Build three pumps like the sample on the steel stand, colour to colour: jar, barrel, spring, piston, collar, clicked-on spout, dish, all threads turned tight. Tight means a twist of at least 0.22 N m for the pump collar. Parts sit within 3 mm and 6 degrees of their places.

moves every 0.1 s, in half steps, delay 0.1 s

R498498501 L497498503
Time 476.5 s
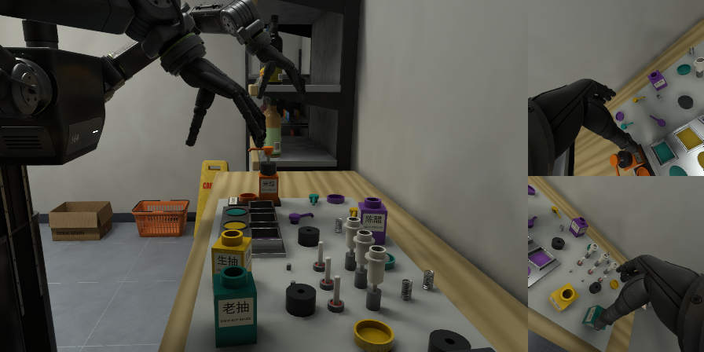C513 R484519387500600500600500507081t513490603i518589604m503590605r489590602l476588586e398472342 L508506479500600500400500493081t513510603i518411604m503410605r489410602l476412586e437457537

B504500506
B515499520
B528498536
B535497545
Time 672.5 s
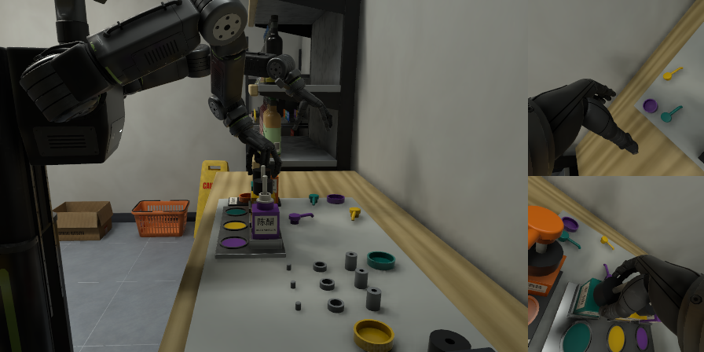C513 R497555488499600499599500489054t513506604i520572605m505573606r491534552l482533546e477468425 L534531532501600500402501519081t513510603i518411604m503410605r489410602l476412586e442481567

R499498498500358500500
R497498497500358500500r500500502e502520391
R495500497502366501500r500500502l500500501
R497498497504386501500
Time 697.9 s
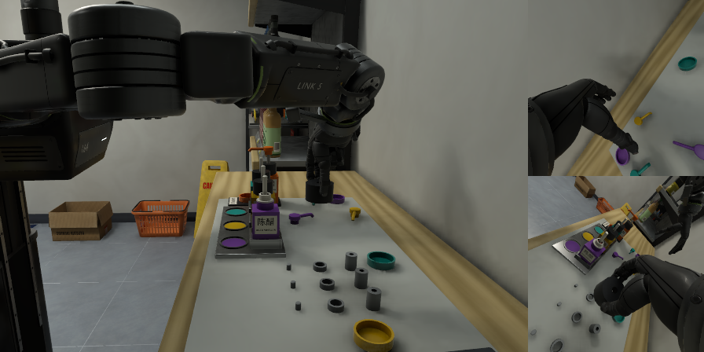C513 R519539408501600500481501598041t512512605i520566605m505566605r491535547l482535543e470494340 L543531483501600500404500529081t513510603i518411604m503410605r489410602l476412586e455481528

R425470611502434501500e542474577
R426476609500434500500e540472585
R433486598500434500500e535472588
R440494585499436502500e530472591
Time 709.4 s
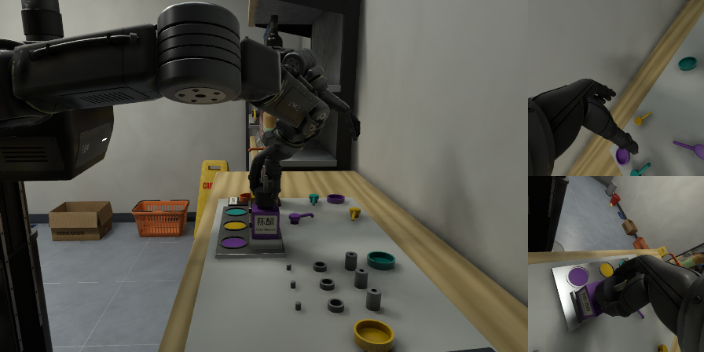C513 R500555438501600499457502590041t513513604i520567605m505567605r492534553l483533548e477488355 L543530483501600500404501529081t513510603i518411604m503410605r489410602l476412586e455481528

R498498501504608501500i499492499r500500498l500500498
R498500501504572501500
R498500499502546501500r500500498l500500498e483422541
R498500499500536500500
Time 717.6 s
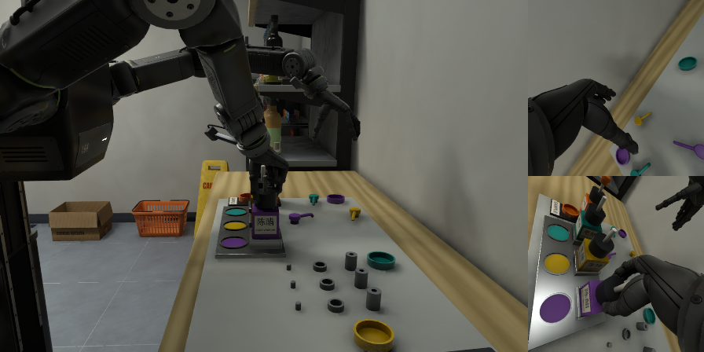C513 R499556438498600499577502564041t513512605i520566605m505566605r492535547l482535543e474475359 L543531483501600500404501529081t513510603i518411604m503410605r489410602l476412586e455481528

R500500500501648496500e526494614
R498500499499648498500e508458649
R497502497498648499500e485436668
R497500495496648499500e470444666
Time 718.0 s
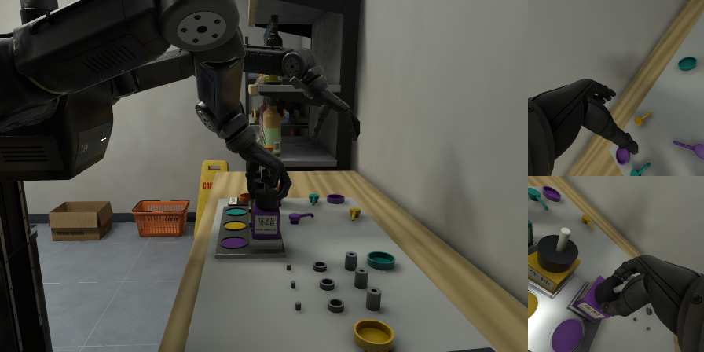C513 R500556438499600501598501482041t513512605i520565605m505566605r492535547l482535543e476470380 L543531483501600500404501529081t513510603i518411604m503410605r489410602l476412586e455481527

R497500495496650499500e475478640
R497500497496638499500e478496614
R496500499498596499500
hold
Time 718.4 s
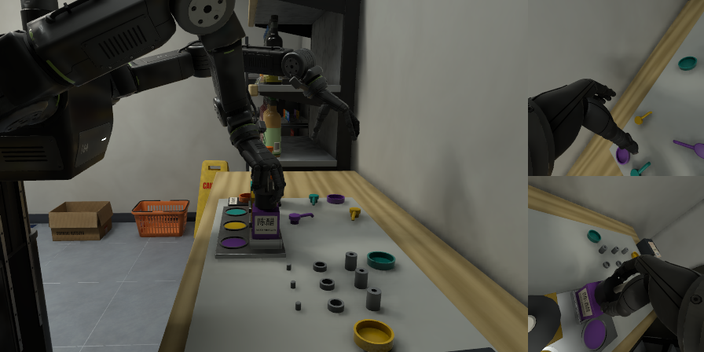C513 R500556438500600500553500415041t513512605i520565605m505565605r492535547l482535543e472466400 L543530484501600500404501529081t513510603i518411604m503410605r489410602l476412586e455481527

hold
R497498497500504500500
hold
hold
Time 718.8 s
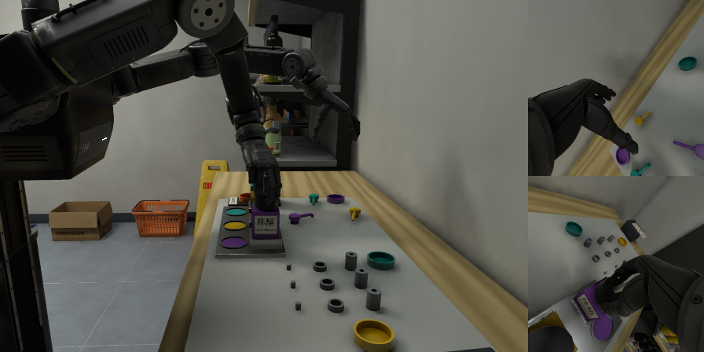C513 R500556438500600500541500409041t513512605i520565605m505565605r492535547l482535543e471467402 L543530483501600500404501529081t513510603i518411604m503410605r489410602l476412586e455481528

hold
hold
R497500495
hold
hold
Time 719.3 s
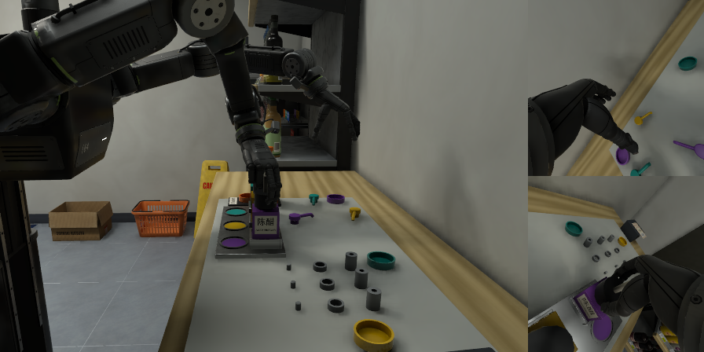C513 R500556438500600500541500409041t513512605i520565605m505565605r492535547l482535543e471467402 L543531483501600500404501529081t513510603i518411604m503410605r489410602l476412586e455481528

hold
Rt501511499i499496499m500496499
Rt500503500i500499500m500499500
Rt500499500i500501500m500501500
R499498496500496500500t500499500i500501500m500501500
R499498496500472500500t500498500i500502500m500502500e505502483
R499498498500442500500t500498500i500503500m500503500e507498465
R499500498500406500500t500495500i500506500m500506500r500500501l500500501
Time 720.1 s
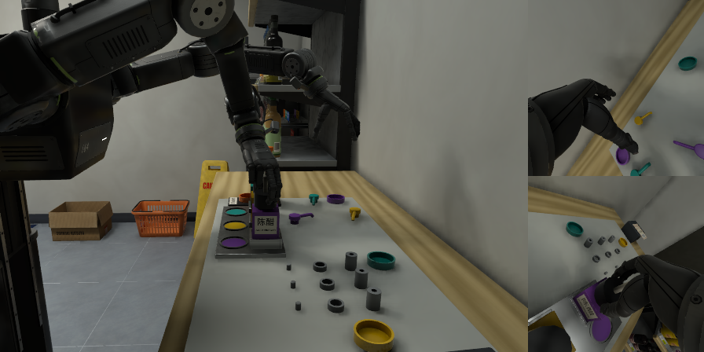C513 R500556437500600500549500413046t513509605i520567605m505567606r492535547l482535543e472466399 L543531483501600500404501529081t513510603i518411604m503410605r489410602l476412586e455481528

R499498498500382500500r500500503
R498498499500368500500t500498500r500499503l500498504e509494403
R496498501500362500500r500499506l500499503e520528369
R496498499502360499500t500501500r500499504l501498503
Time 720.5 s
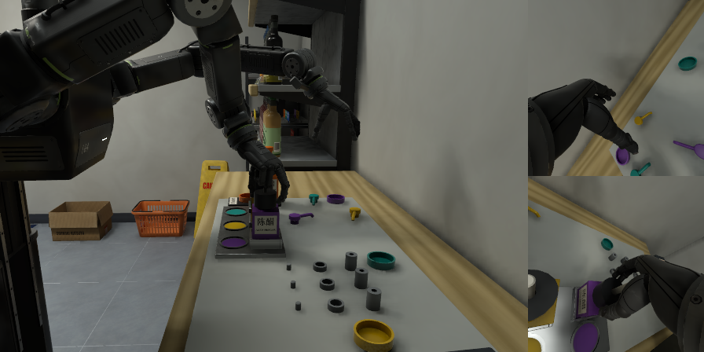C513 R500556437499600499593500464055t513505605i520572605m505573606r492535550l482534545e473465384 L543530483501600500404501529081t513510603i518411604m503410605r489410602l476412586e455481528

R499500498502360499500t500501500l501499503e506546353
R497498497502362499500r500500502e496554358
R496498499502364501500e492562374
R499498498502380501500l500500501e489554402
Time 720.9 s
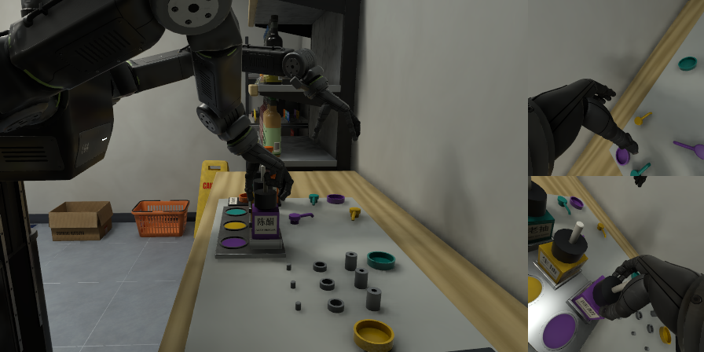C513 R500556438499600499589501545054t513505605i520572605m505573606r492534554l482532549e474473360 L543531483501600500404501529081t513510603i518411604m503410605r489410602l476412586e455481528

R501498498502396499500l500500501
R500498500502410499500r500500501e493506480
R502498501502414499500
R501498502502416499500
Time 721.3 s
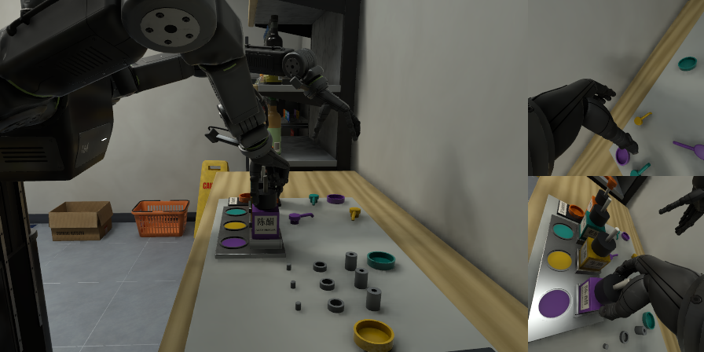C513 R499556437500600498546502589054t513505605i520572605m505573606r492534555l482532550e473476353 L543531483501600500404501529081t513510603i518411604m503410605r489410602l476412586e455481528

R499498502502414501500
R498498499502402501500
R496498499502384501500
R496498499504370501500e531584547
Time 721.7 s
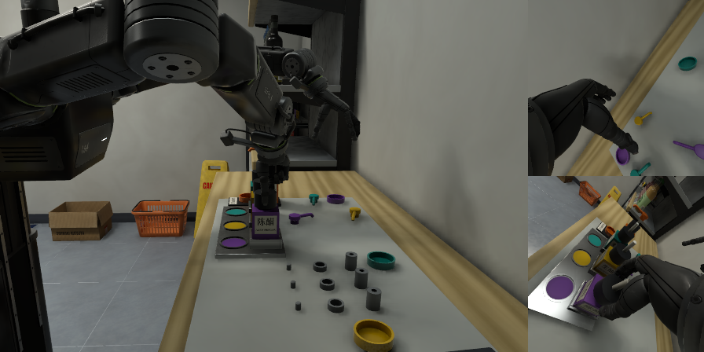C513 R500556437500600498494502600054t513505605i520572605m505573606r492534556l482532550e476492351 L543530483501600500404501529081t513510603i518411604m503410605r489410602l476412586e455481528

R494498500504362501500
R493498502504384501500
R495498503502428501500
hold
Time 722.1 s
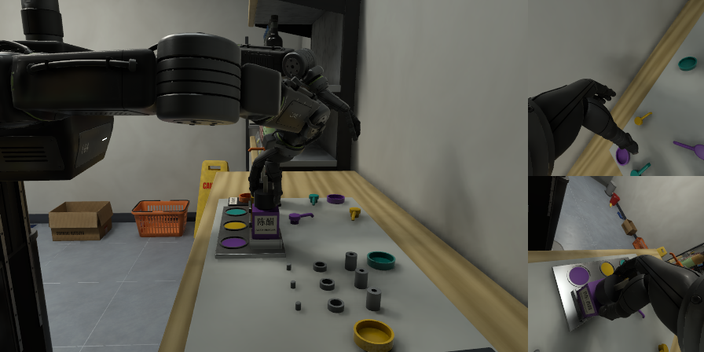C513 R500556438500600501429500570055t513505605i520572605m505573606r492534556l482532550e480500362 L543531483501600500404501529081t513510603i518411604m503410605r489410602l476412586e455481528

hold
hold
hold
hold
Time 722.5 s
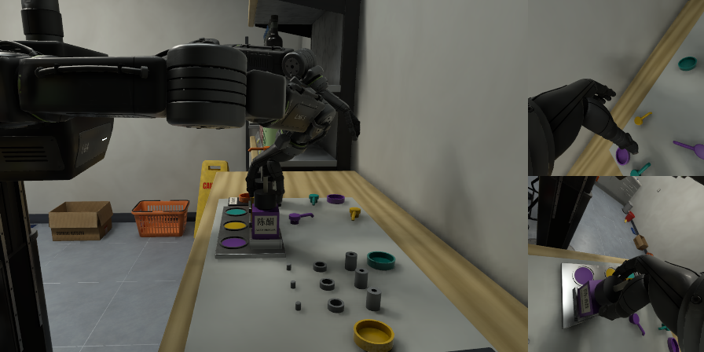C513 R500556438500600501424500564055t513505605i520572605m505573606r492534556l482532550e480501363 L543530483501600500404501529081t513510603i518411604m503410605r489410602l476412586e455481528

hold
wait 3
Rt500505500i500495500m500495500
hold
Ri500495500m500495500
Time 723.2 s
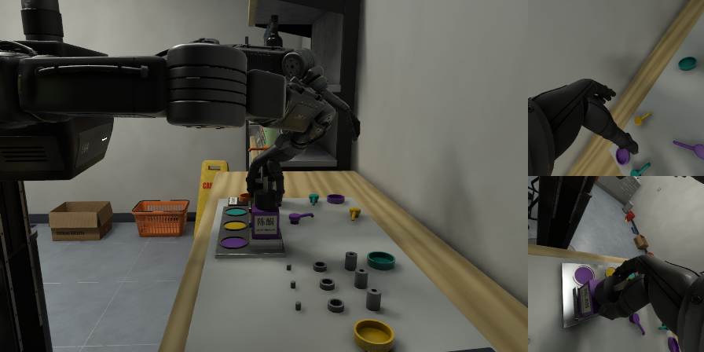C513 R500556438500600500424500565048t513509605i520569605m505570606r492534556l482532550e480501363 L543531483501600500404501529081t513510603i518411604m503410605r489410602l476412586e455481528

Rt500504500i500495500m500495500
Rt500504500i500495500m500495500
R498500499t500504500i500500499m500499500
Rt500509499i500497500m500496499r500500499
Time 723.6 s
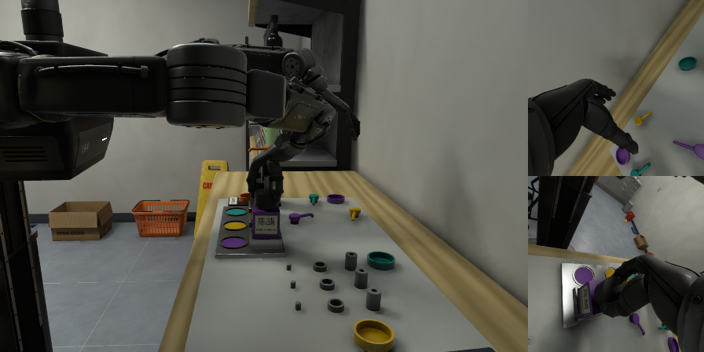C513 R500556438500600500424500565043t513510605i520566605m505566606r492534556l482532550e480500363 L543530483501600500404501529081t513510603i518411604m503410605r489410602l476412586e455481528

R498500499500504500500t501518497i499492499m500492497r500500497l500500498
R498500499500528500500t502525494i499486498m500486496l501500498e494492482
R498500499500558500500
R498498499500594500500t502526494i498485497m500485496r500500498l501500498e477468438
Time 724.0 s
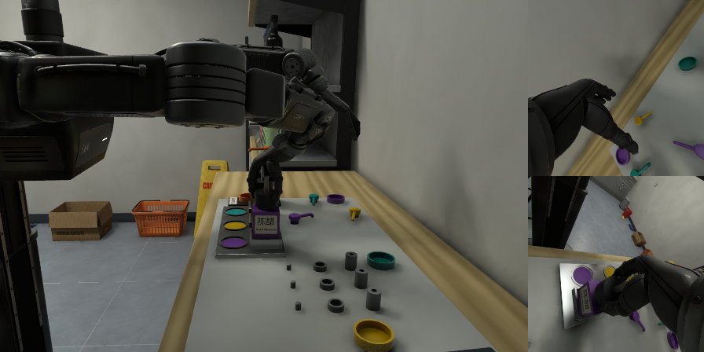C513 R500556438500600500430500571040t513513604i520566605m505566605r492534553l483532548e480500362 L543531483501600500404501529081t513510603i518411604m503410605r489410602l476412586e455481528

R499498498500618500500t502525494r500500498
R501500498500626500500r500500498l500500498
R500500500502622501500e474408474
R498500499502608499500i499486498r499500498l500500498e480396505
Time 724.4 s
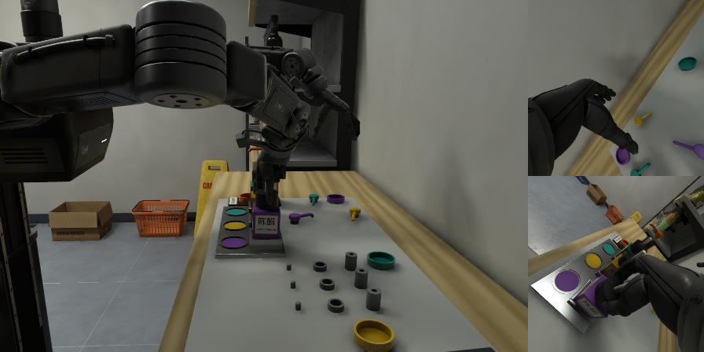C513 R500556438500600498498502600040t513513604i520565605m505566605r492534551l483533546e475489351 L543530483501600500404501529081t513510603i518411604m503410605r489410602l476412586e455481528

R496498499502592501500e485416517
R494500498502578501500e493462511
R496500499502572501500r500501498l500501499
R501498498502570499500
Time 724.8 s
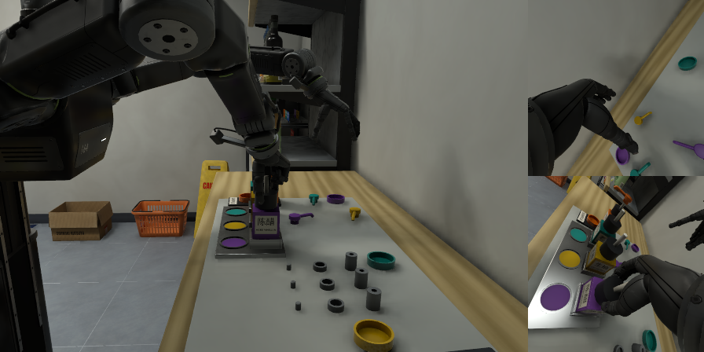C513 R500556438499600499547501588040t513513605i521565605m505566605r491534549l482533545e473479352 L543531483501600500404501529081t513510603i518411604m503410605r489410602l476412586e455481527

R500498500502570499500
R500498500502572499500
R500498500501572498500
R500498500501572498500t503526493r500501499l500501499e517510536
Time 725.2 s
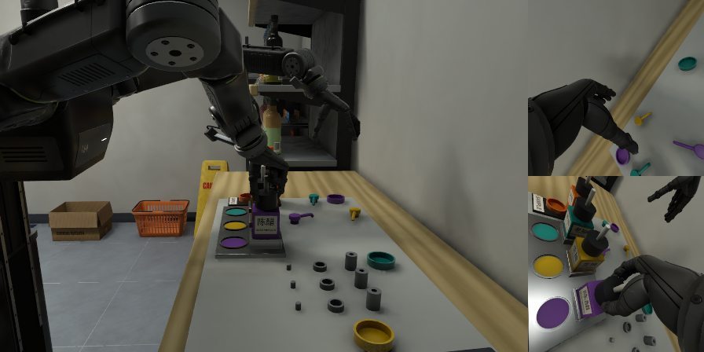C513 R500556438500600500579500562040t512513605i521565605m506566605r492535548l482534544e475482354 L543530483501600500404501529081t513510603i518411604m503410605r489410602l476412586e455481527

R500498500501570498500
R500498500501570498500e517492554
R499500498500570500500t508527493l500501499e514484564
R499500498500562500500t512527494i497489498e510474565
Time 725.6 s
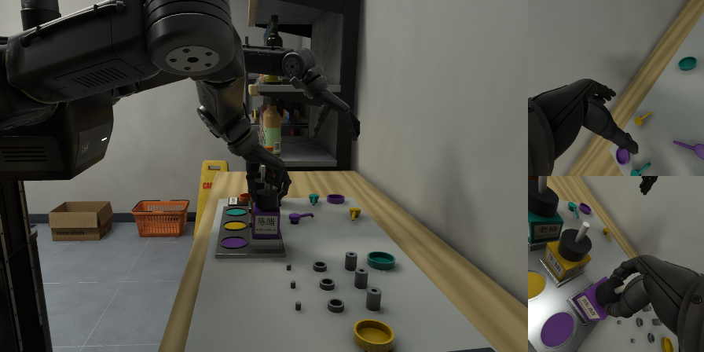C513 R500556438500600500597500525039t505513604i522563605m506566605r492536547l482535543e477482362 L543531483501600500404501529081t513510603i518411604m503410605r489410602l476412586e455481528

R499498498500500500500e500502500
R498498499t516527493i496488497
hold
hold
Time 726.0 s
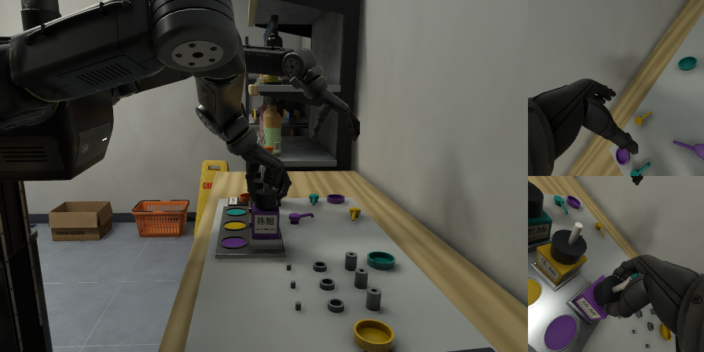C513 R500556438500600500597500525039t510513604i521565605m506564605r492536547l482535542e477482362 L543530483501600500404501529081t513510603i518411604m503410605r489410602l476412586e455481528

hold
hold
Rt512527493i497486497m499488497
Li501500500r500509501l500502501
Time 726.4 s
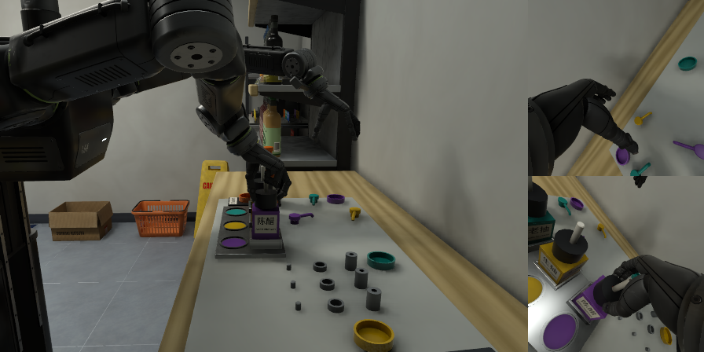C513 R500556438500600500597500526039t511513604i521565605m505564605r492536547l482535542e477482362 L543530483501600500404501529081t513510603i518411604m503410605r489410602l476412586e455481528

Lm501500500r500536496l502520506
Li502500500m502500500r502554473l505545497
Lr502545457l506552474
Lr502522461l504535460
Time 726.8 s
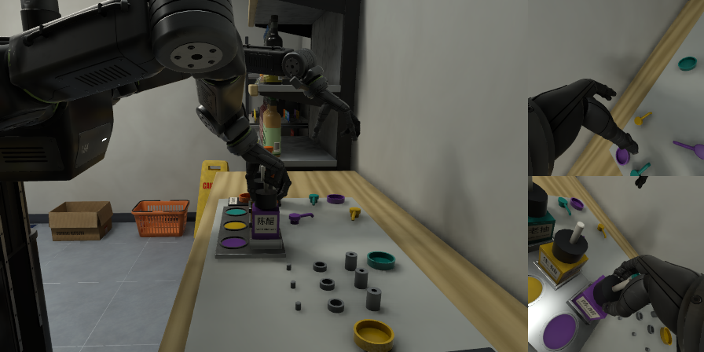C513 R500556438500600500596500526039t511513604i521565605m505564605r492536547l482535542e477482362 L543531483501600500404501529081t513510603i519411604m505410605r491463579l480455584e455481528

Lr501504479
Rt513527493 Ll500501486
Rt513526493m499489497 Li500501500r500500496l500499495
Rt507513498i498493499m500495499 Lt500494501i500509501m500506500
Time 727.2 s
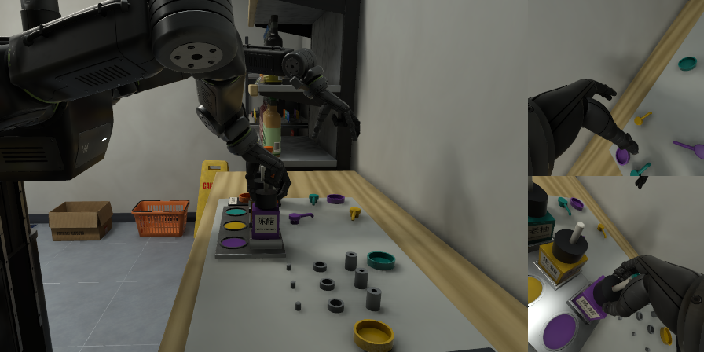C513 R500556438500600500596500526039t511513604i521565605m505564605r492536547l482535542e477482362 L543530483501600500404501529081t513511603i520411604m505410605r492467558l482468552e455481528

Rt499500500i500501500m501500500 Lt500489501i500514501m500512500
Rt500499500m500501500 Lt500489501i500514501m500512500
Rt500499500i500502500m500502500 Lt500488500i500512500m500512500
R498488499t501499500i500502500m500502500 Lt500488500i500509500m500512500
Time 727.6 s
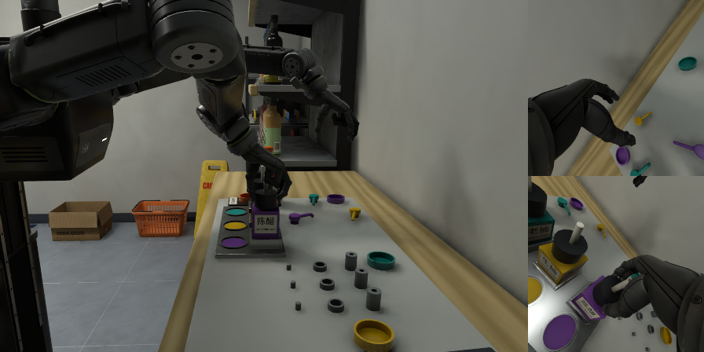C513 R500556438500600500597500526043t510510604i521567605m505566605r492536547l482535542e477482362 L543531483501600500404501529061t513499605i520427606m505423605r492467556l482467550e455481528

R496470499t501497500i500503500m500503500 Lt500494500i500504500m500510500
R501456482t502491500i500508500m500508500r500499503l500499501 L502508501500498500500t500494500i500503500m500505500
R505450456500496500500t502490500m500508500l500498504 L508526502500494500500t500493500i500503500m500502500r500500499
R513456427500492500500t502495500i499505500r500497504l500499503e461478421 L518550503500488500500t501475495i499513498m500510497r500500498l500500498
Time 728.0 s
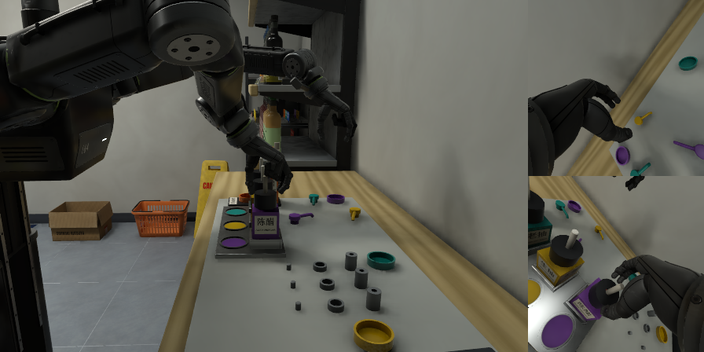C513 R500551436500600500597500525054t511505604i521572605m505571605r492535549l482535543e476480360 L543531483501600500404500528046t513491605i520432606m505432605r492467556l482467550e455481527

R519464404500490500500t501500500r500499505l501499505 L528570503500484500500t500499500i500501500m500501500r500500499l501500500
R523472390500490500500 L536588505500484500500t500504500
R524476386500490500500l500500503 L541598509500484500500l500500501
R522478386500490500500r500500502e427514400 L543604509501482498500e535560453
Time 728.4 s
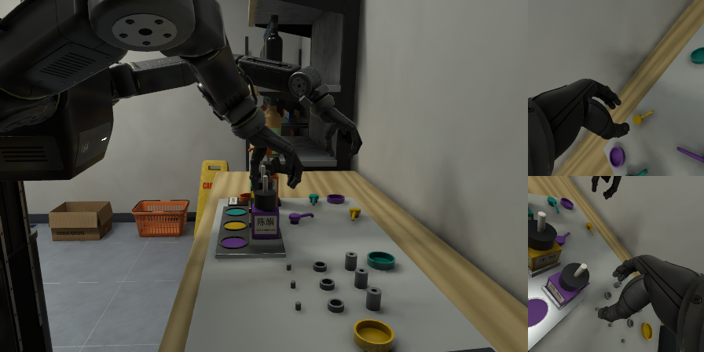C513 R505545418500600500595500532059t513503604i520575605m505575605r492534554l482533548e466478339 L550546485500600500402500519039t513486604i520435605m505434605r492467555l482467550e460489523

R522480386500488500500l500500501e425516408 L543608511501482498500e532566442
R522482386500488500500l501499501 L539600510501482498500
R522484386500490500500e425540422 L535590509501482498500
R522488386498490499500e431548434 L527572507501484498500
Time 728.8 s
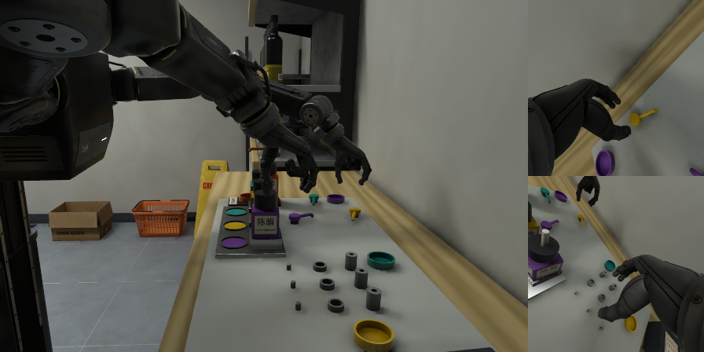C513 R509542398500600501592500538059t513503604i520575605m505575605r492533555l482533550e452482323 L557564486500600500400500508041t513488604i520434606m505433605r492467555l482467550e465500514

R524492386498490499500 L519552505500486500500
R522502394498488499500 L512532503500490500500
R518510408498488499500 L503514503
R512518431499490498500
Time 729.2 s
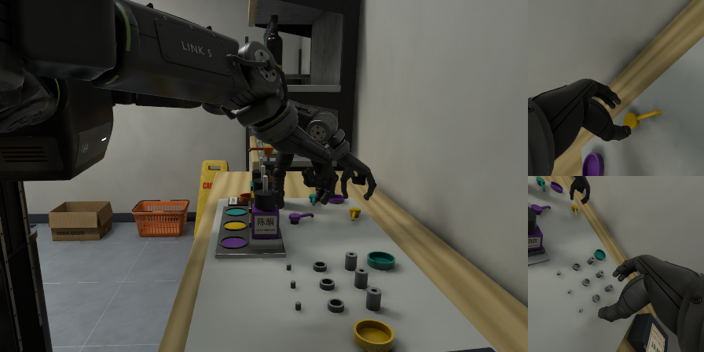C513 R514542379500600501590500544059t513503604i520575605m505575605r492533555l482532550e441490314 L560571487499600500400499502041t513488604i520434606m505433605r492467555l482467550e467506508

R507522456499492498500
R504520478498494499500
hold
R498504499
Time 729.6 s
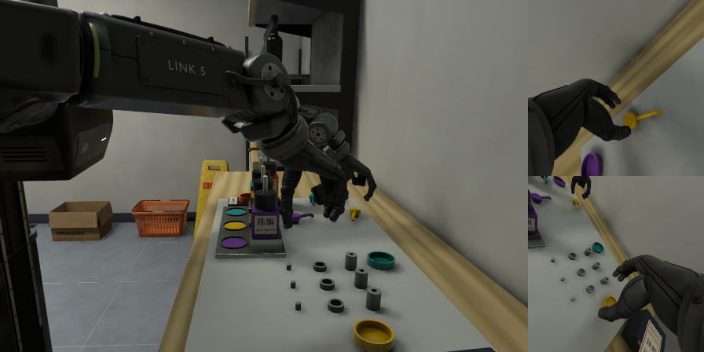C513 R515545373500600500588500548059t513503604i520575605m505575605r492533555l483532550e439492313 L560571487500600500400500502041t513488604i520434606m505433605r492467555l482467550e467506508

R498500501500500500500
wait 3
R497498503
R497496505 L495498503
hold
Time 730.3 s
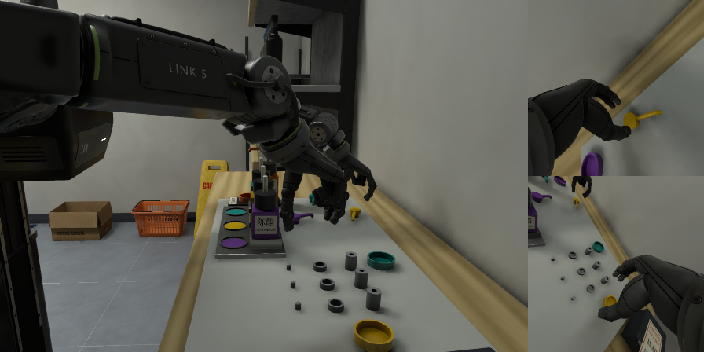C513 R515545373500600500588500548059t513503604i520575605m505575605r492533555l482532550e439493313 L560571487500600500400500502041t513488604i520434606m505433605r492467555l482467550e467506508

hold
R497498503 L495498503
hold
hold
L495510503
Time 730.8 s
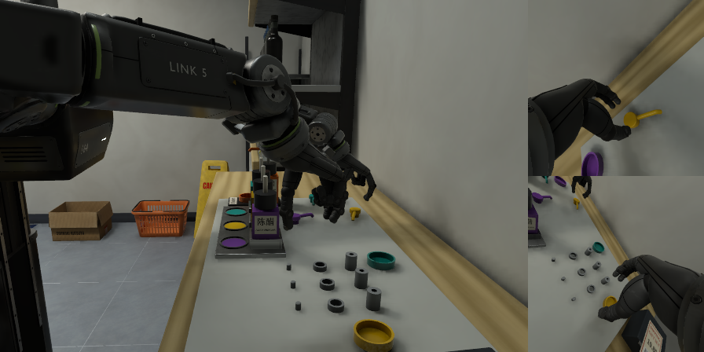C513 R515545374500600500588500548059t513503604i520575605m505575605r492533555l482532550e439492313 L560571487500600500400500502041t513488604i520434606m505433605r492467555l482467550e467506509

L495524503
L495540503501500498500
L496546501
L496538501
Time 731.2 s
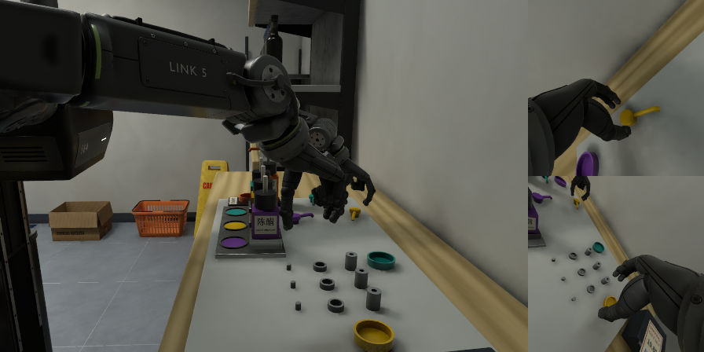C513 R515545374500600500588500548059t513503604i520575605m505575605r492533555l482532550e439492313 L560576488500600500400500501041t513488604i520434606m505433605r492467555l482467550e467508508

L496526501
hold
hold
hold
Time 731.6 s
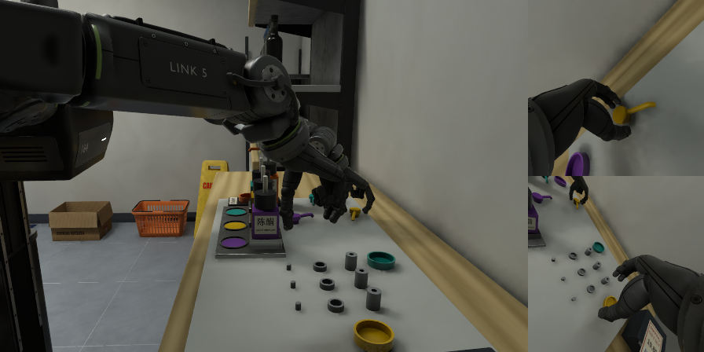C513 R515545374500600500588500548059t513503604i520575605m505575605r492533555l483532550e439492313 L560580487500600500400500502041t513488604i520434606m505433605r492467555l482467550e467512506

L496498501
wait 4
L494498500
hold
hold
hold
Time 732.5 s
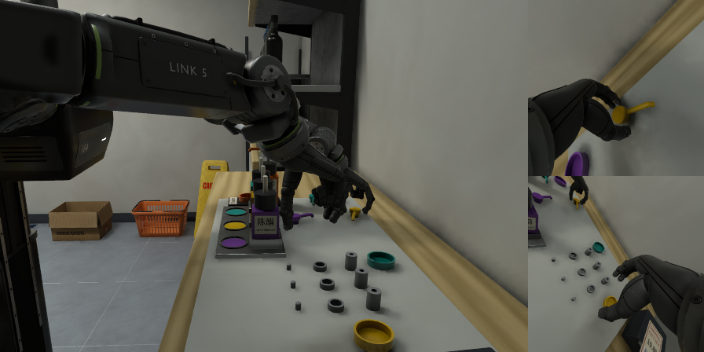C513 R515545374500600500588500548059t513503604i520575605m505575605r492533555l483532550e439492313 L560580487500600500400500501041t513488604i520434606m505433605r492467555l482467550e467512507

Lt500497500i500503500m500503500
Lt500494500i500505500m500505500
Li500505500m500505500
Lt500496500i500506500m500505500
Lt500497500i500506500m500505500
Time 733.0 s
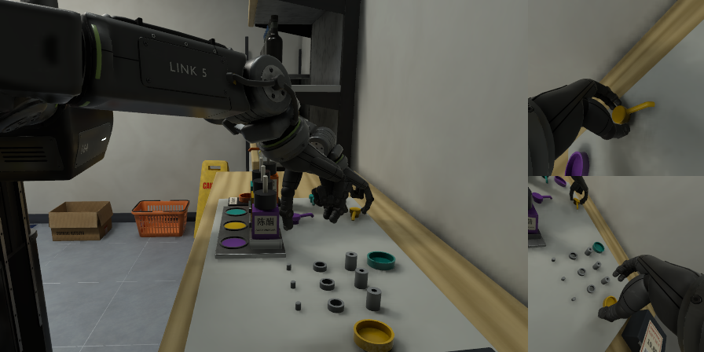C513 R515545374500600500588500548059t513503604i520575605m505575605r492533555l483532550e439492313 L560580487500600500400500501032t513483604i520439606m505438605r492467555l482467550e467512507

Lt500497500i500506500m500505500
Lt500497500i500506500m500505500
Lt500501500i500501500m500505500
Lm500505500
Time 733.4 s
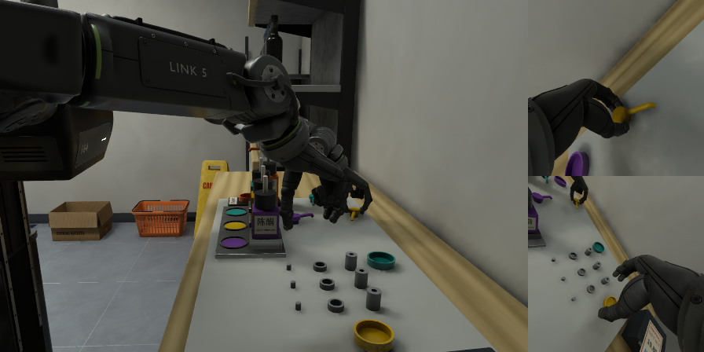C513 R515545374500600500588500548059t513503604i520575605m505575605r492533555l482532550e439492313 L560580487500600500400500502025t513482604i520444606m505444605r492467555l482467550e467512507

Lt500496499i500504499m500501499
Lt500490499i500506499m500501499r500499499l501500499
L496494501t500491499r500500497l501500498
L494480500m500502499
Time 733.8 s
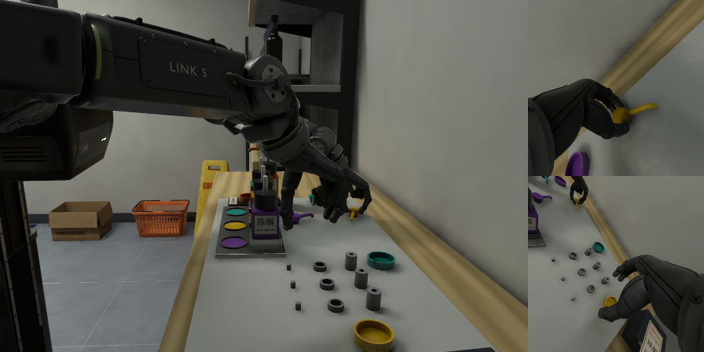C513 R515545374500600500588500548059t513503604i520575605m505575605r492533555l482532550e439492313 L560580487500600500400500502024t512482604i520445606m505445605r492466555l482467550e467511507

L486462498t501492499m500503499r500500498l500500498
L467444491500510500500i499505498r500500498l500500498e490448545
Re502500501 L446434484500522500500r500500498e481432563
L426428476500536500500t502490498i499506498m500504499r500500498l501499498e475428572
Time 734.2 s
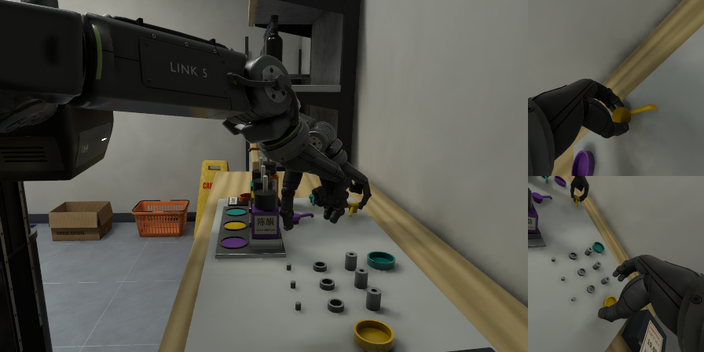C513 R515545374500600500588500548059t513503604i520575605m505575605r492533555l483532550e439492313 L557574486501600500400501504024t512481605i521445606m505445605r492467552l482467547e466503514

L415424471499544502500t502489497r500500498
L409424470499548502500r500500498l500499498
L407424467498548501500i498507498m500504498r500499498
L407424467498548501500l500500498
